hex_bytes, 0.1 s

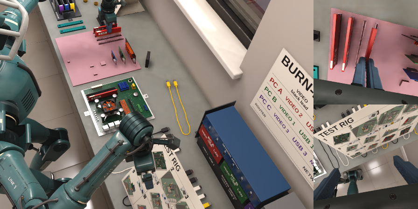R 54 807 382, 17 98 4, 22 0 -98, 110. L -131 1093 1268, 0 100 0, 41 0 -91, 5. Base. Camera 1170, 9 80 59, 99 -11 0

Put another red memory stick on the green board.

8008008008008008000007809287AB800800800FFF800800800
